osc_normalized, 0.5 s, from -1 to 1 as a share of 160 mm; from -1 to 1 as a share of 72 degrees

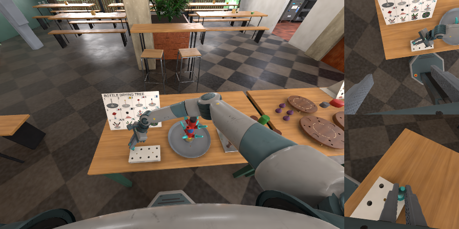R 477 245 104, -22 54 -81, 92 38 0, 14. L 447 360 723, 0 0 -100, 0 -100 0, 128. Base. Camera 132 -2 819, 64 -5 -77, -7 -100 0

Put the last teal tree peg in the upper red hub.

[0.017, -0.599, 0.336, -0.136, -0.086, 0.083, 1.00, 0.000, 0.000, 0.000, 0.000, 0.000, 0.000, -1.00, 0.000, 0.000, 0.000]
